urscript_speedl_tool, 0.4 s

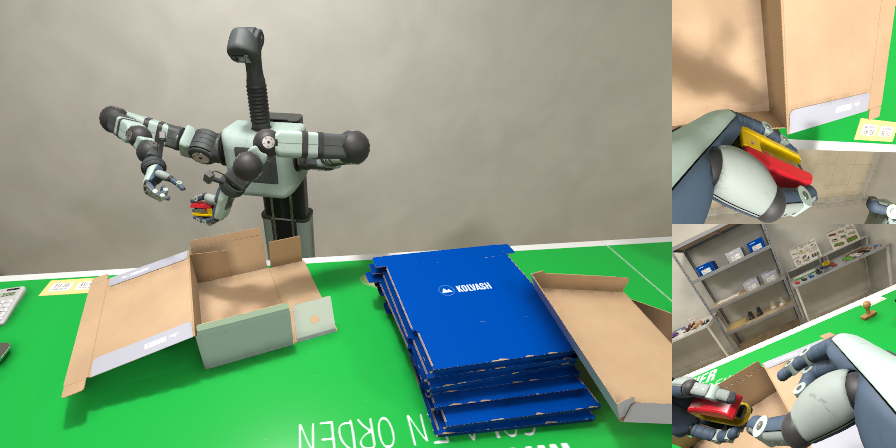R -435 467 925, 86 33 -38, -42 6 -90, 26, tips 12 13 105, 12 66 105, 5 37 62, -9 34 56. L -370 499 889, -93 20 31, -13 -96 23, 28, tips 13 -18 104, 18 -59 105, 3 -60 105, -10 -55 102. Base. Camera 766, -1 53 85, 100 1 0

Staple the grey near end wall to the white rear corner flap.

speedl(in_tool([0.003, -0.001, 0.006, 0.00, -0.01, 0.00]), a=5) # right
rq_move(172) # right
set_thumb([0.000, 0.000, 0.000]) # right
set_index([0.000, 0.000, 0.000]) # right
set_middle([0.000, 0.000, 0.000]) # right
set_ring([0.000, 0.000, 0.000]) # right
speedl(in_tool([0.000, -0.002, -0.006, -0.01, 0.00, 0.00]), a=5) # left
rq_move(212) # left
set_thumb([0.000, 0.000, 0.000]) # left
set_index([0.000, 0.000, 0.000]) # left
set_middle([0.000, 0.000, 0.000]) # left
set_ring([0.000, 0.000, 0.000]) # left
set_base([-0.030, 0.110, -0.111])
